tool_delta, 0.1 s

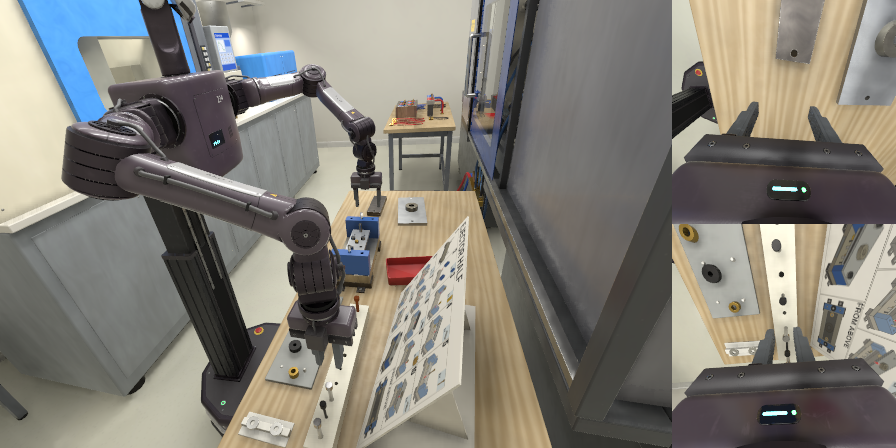R -66 505 391, 0 100 0, 96 0 -27, 26. L 68 535 1097, 0 100 0, 97 0 -24, 72. Base. Camera 624, -5 49 87, 99 10 0

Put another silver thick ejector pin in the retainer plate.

R476501517500500500500 L500500499 B500500500
